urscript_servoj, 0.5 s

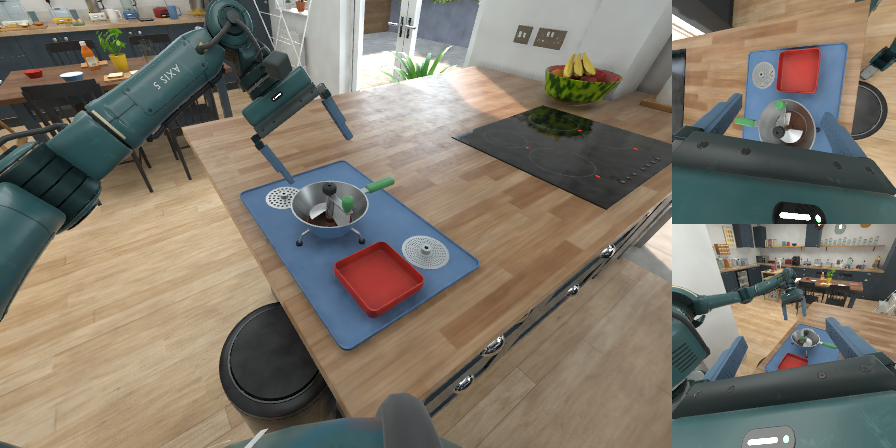R joints 44 40 22 118 -64 91 -23, 360 -238 436, 31 94 -13, 93 -28 23, 110. L joints 82 35 -57 74 -74 95 -106, 540 135 252, -5 -58 -81, -54 70 -47, 110. Torso joints 471. Base. Head 11 41. Camera 112 17 487, 74 15 -66, 20 -98 0
servoj([0.7608, 0.6973, 0.3894, 2.0656, -1.1256, 1.5894, -0.3961]) # right
rq_move(0) # right
servoj([1.4274, 0.6101, -0.9944, 1.2940, -1.2992, 1.6601, -1.8573]) # left
rq_move(0) # left
set_torso([0.471])
set_base([0.000, 0.000, 0.0000])
set_head([0.1997, 0.7200])

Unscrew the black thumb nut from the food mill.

servoj([0.7634, 0.6980, 0.3877, 2.0645, -1.1252, 1.5891, -0.3950]) # right
servoj([1.6810, 0.4271, -1.3304, 1.1318, -1.4694, 1.7925, -2.1783]) # left
set_base([0.000, 0.000, 0.0001])
